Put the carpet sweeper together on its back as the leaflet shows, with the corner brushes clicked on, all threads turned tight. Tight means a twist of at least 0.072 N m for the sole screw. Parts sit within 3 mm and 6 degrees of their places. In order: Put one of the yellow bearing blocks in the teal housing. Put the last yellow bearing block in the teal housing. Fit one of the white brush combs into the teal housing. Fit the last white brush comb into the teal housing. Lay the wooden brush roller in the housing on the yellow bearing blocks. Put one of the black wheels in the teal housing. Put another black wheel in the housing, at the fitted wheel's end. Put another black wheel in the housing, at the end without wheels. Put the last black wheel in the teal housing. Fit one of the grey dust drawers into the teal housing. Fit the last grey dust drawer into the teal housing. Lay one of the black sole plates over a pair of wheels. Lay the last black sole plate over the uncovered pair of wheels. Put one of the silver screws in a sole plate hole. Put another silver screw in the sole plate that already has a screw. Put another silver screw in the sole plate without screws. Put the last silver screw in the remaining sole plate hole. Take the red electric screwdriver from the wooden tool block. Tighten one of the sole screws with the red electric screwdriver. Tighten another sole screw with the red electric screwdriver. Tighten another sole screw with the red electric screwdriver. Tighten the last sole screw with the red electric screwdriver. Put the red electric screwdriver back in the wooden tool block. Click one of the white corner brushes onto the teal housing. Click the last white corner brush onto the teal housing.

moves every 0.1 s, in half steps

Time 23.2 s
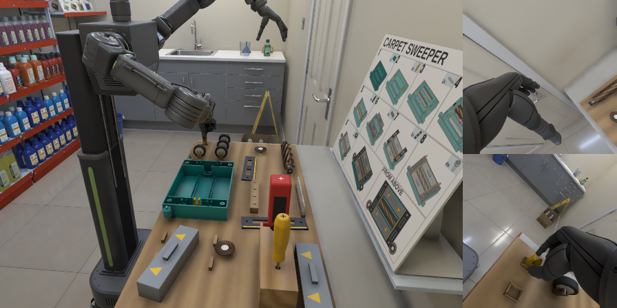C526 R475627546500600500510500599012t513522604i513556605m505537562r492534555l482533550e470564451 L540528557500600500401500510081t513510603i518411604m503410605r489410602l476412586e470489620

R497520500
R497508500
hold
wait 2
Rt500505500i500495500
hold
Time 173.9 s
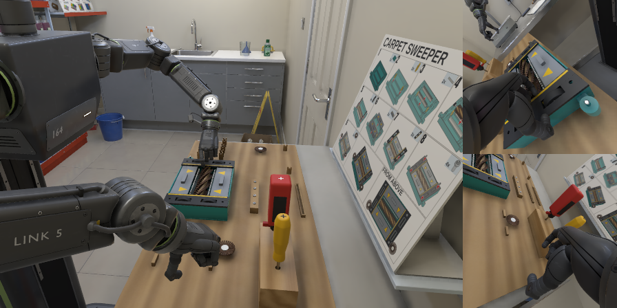C526 R486603345500600500577500563036t512506594i513573595m505537562r491534555l482533550e413536285 L480624481500600500509500600026t514486591i513433592m505462553r491464548l482465543e432541536

Lt500501500i500501500
Lt499501500i500499500
Lt499502500i500498500
L498500501t500503500i500497500
Lt500506504i499495504m500501503r500500501l500501502
Lt500505503m500501506r500500503l500502503
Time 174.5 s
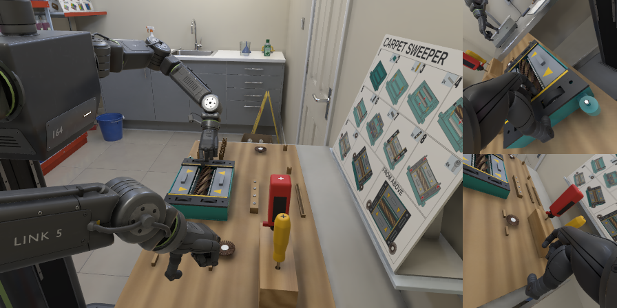C526 R486603345500600500577500563036t512506594i513573595m505537562r491534555l482533550e413536285 L480624481500600500509500600031t513490592i514431592m505462554r491464548l482465543e432541536

Li499495503m500501506r500501503l501503503
Lt500502500i499495502m500500505l501501504
Li499494502m500500503r500502503
L502488499i498494502m500500502r500501503
L502460499m500500502r500501503l500500502
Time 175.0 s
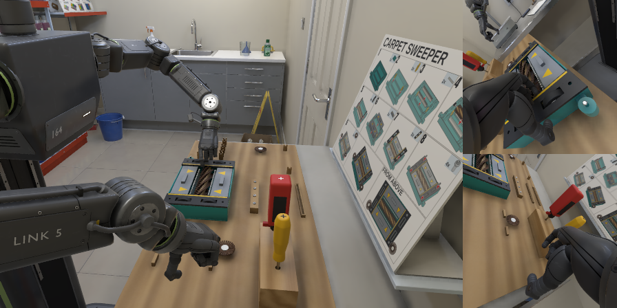C526 R486603345500600500577500563036t512506594i513573595m505537562r491534555l482533550e414536285 L480623481500600499510501600035t513494594i514429595m505463561r491466552l482467548e431541536

L499442498
L497440500i500502499r500500502
L494456499502500499500i501503499
L497476500
hold
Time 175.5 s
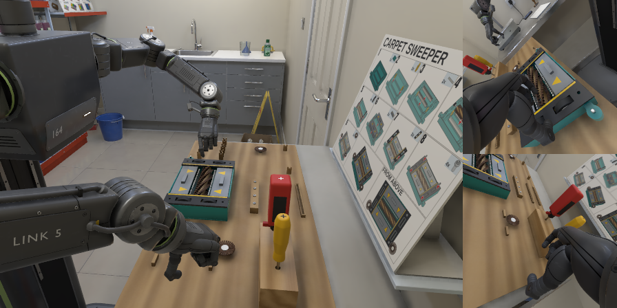C526 R486603345500600500578500563036t512506594i513573595m505537562r491534555l482533550e413536285 L480613481501600500509500600036t513494594i512427595m505463563r492467555l482467550e427538538

hold
hold
L497498500
hold
hold
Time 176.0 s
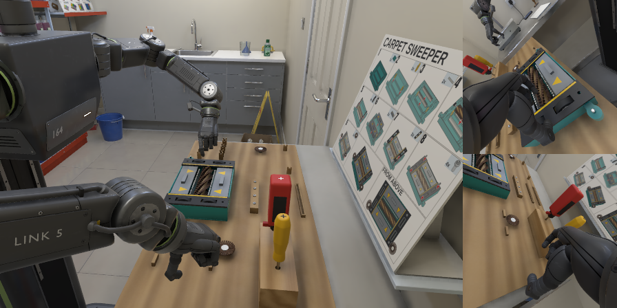C526 R486603345500600500577500563036t512506594i513573595m505537562r491534555l482533550e413536285 L480613481501600500509500600036t513494594i513427595m505463563r492467556l482467550e427538538

L497498500
L497498500
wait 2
B499499504
B496496518
B492491536
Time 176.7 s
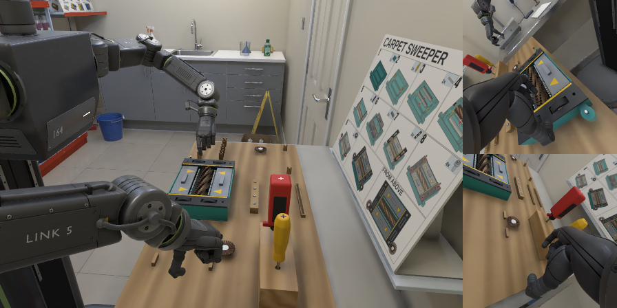C526 R488603348500600500575500566036t512506594i513573595m505537562r491534555l482533550e415536285 L477613483500600500506500600036t513494594i513427595m505463563r492467556l482467550e424538538

B489487551
B488486559
B487486560
B488487554
B491490542
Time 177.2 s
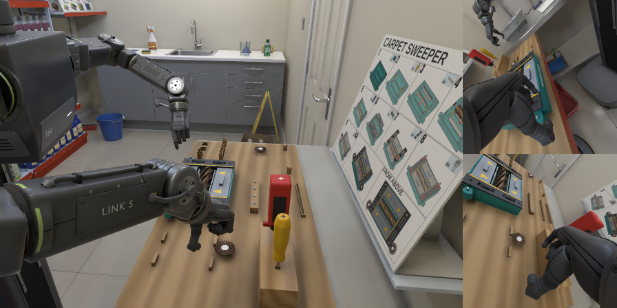C526 R491602364500600500560500580036t512506594i513573595m505537562r491534555l482533550e434536288 L453612494501600500485500599036t513494594i513427595m505463563r492467556l482467550e391538537

B495494524
hold
hold
hold
hold
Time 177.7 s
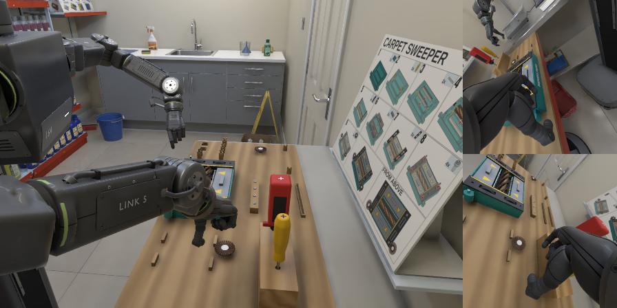C526 R492603366500600500558500582036t512506594i513573595m505537562r491534555l482533550e438536289 L451613495500600500483500598036t513494594i513427595m505463563r492467556l482467550e384538536

hold
hold
hold
hold
R499498506500486500500 L512486486500492500500t500498498i500503497
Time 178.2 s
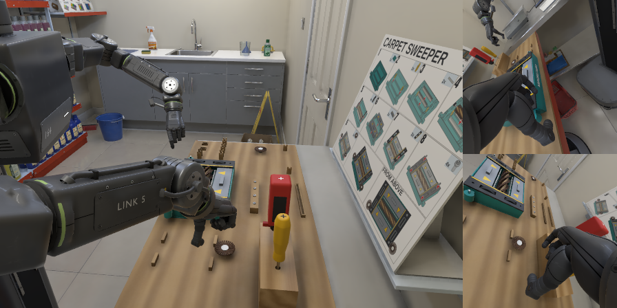C526 R492603366500600500558500582036t512506594i513573595m505537562r491534555l482533550e438536289 L451613495500600500482500598036t513494594i513427595m505463563r492467556l482467550e384538536

R499498513500470500500 L528476473500484500500t501492497i501508496
R500500524500450500500 L553480450500472500500t501488497i501512497
R501506533500434500500 L572494432500462500500t501489498i501511499
R502526538500422500500 L585508420500454500500t501490499i501508500
R502548538501420502500 L589516415499450498500t501493500i501505500
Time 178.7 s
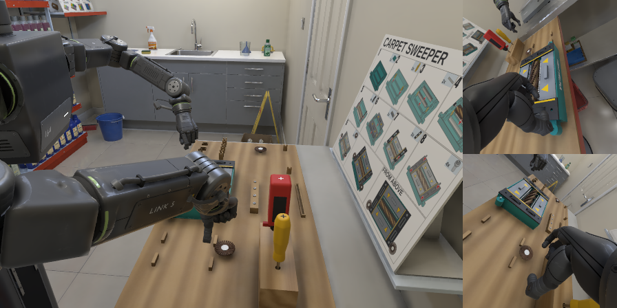C526 R493605372500600499517501599036t512506594i513573595m505537562r491534555l482533550e445537294 L464611482499600501458499591015t514480591i514441592m505463563r492467556l482467550e394539535

R502572530502436499500 L591518414499450498500t499500500i500501499e599508477
R499584520502458499500 L590518412499450496500t499502499i500505498m500500499r500500499l500500499e607502468
R497576510502478499500 L590518412499450496500t500503500i500502500m500500499r500499500l501500500e609508460
R497556502 L590518412499450496500t501497500m501500500
R497528500 L590518412499450498500t500498500i500501500m500500501
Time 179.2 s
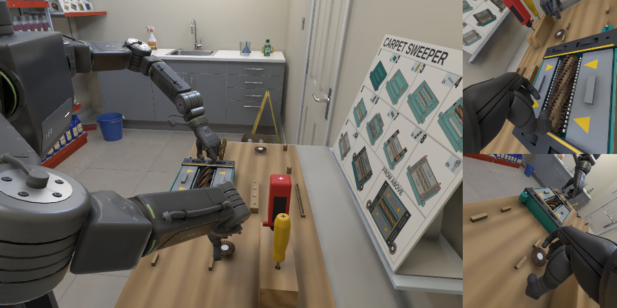C526 R493621376499600500491500600036t512506594i513573595m505537562r491534555l482533550e454545302 L485615463499600501427499569012t514479591i514445591m506463562r492466555l483467550e417541528

L590518412499450498500t500493498i501506498m500500499r500500498l500500499
R497502500499500498500 L591520414500450497500t500499500i500501500m499500500r500501500l499500500
L591520414499450496500t500497499i500503499m500500499r500500499l500500499
L592520415499450496500t500501501i499497501m500500501r500500501l500500501
L589518415500450497500
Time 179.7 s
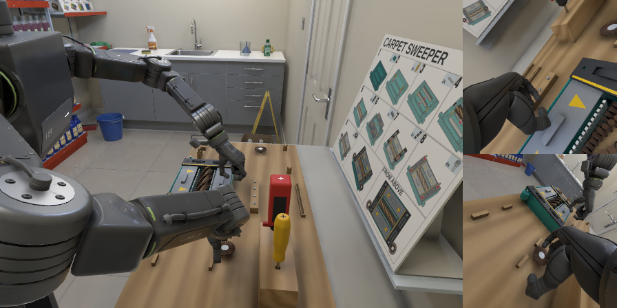C526 R493622376500600500491500600036t512506594i513573595m505537562r491534555l482533550e454546302 L505620444499600500407499537008t514475590i515447591m505464562r492466555l482467550e437552511

L585518420500452497500e572540390
L576516427500456497500e561530393
L558512444500466497500
L538508463500476497500
L519504482
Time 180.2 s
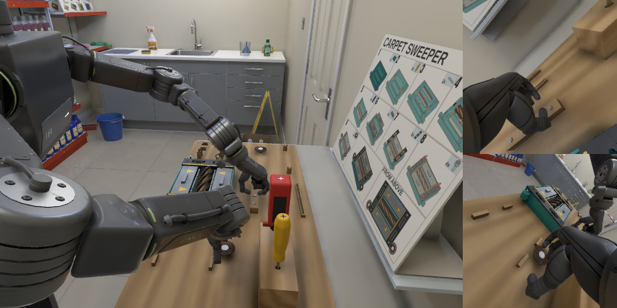C526 R493622375500600500491500600036t512506594i513573595m505537562r491534555l482533550e454546302 L519623431499600499401499511009t514476590i515445591m505464562r492466555l482467550e449558491

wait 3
R498498501
hold
hold
L498500504
hold
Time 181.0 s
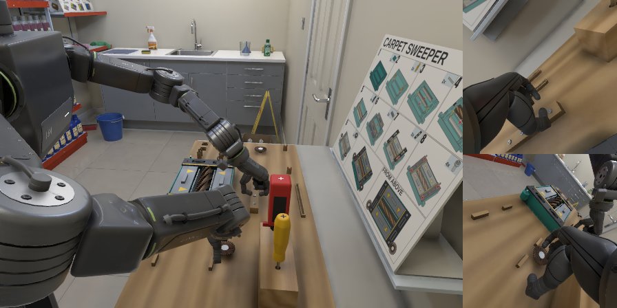C526 R493622375500600500491500600036t512506594i513573595m505537562r491534555l482533550e454546302 L520623430500600500400500510009t514476590i515445591m505464562r492466555l482467550e449558489

hold
L498498504
hold
hold
hold
L497512500
